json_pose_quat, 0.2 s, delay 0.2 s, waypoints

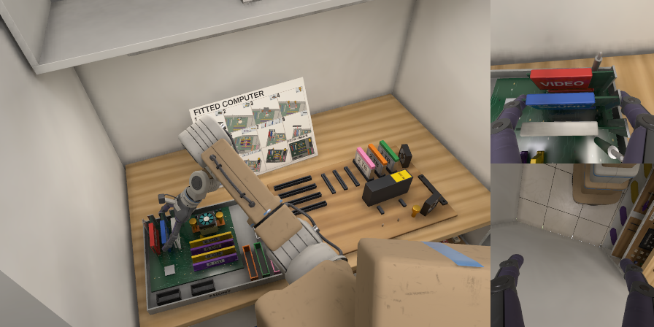R 403 -241 380, 0 0 -100, 0 100 0, 126, tips 0 -74 146, 0 74 147. L -158 697 74, -64 22 -73, 31 95 1, 116, tips 0 66 146, 0 -67 147. Base. Camera -198 0 1006, 31 61 -73, 84 -53 -9
{"right": {"position": [0.403, -0.241, 0.380], "rotation": [0.001, 0.000, -1.000, 0.001], "gripper": 0.126, "thumb": [0.000, -0.074, 0.146], "index": [0.000, 0.074, 0.147]}, "left": {"position": [-0.158, 0.697, 0.074], "rotation": [0.360, -0.145, -0.920, -0.063], "gripper": 0.116, "thumb": [0.000, 0.066, 0.146], "index": [0.000, -0.067, 0.147]}, "base": [0.000, 0.000, 0.000]}

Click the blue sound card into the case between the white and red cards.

{"right": {"position": [0.404, -0.242, 0.379], "rotation": [0.001, 0.000, -1.000, 0.000]}, "left": {"position": [-0.158, 0.697, 0.076], "rotation": [0.358, -0.145, -0.920, -0.067], "gripper": 0.092, "thumb": [0.000, 0.065, 0.146], "index": [0.000, -0.067, 0.148]}}
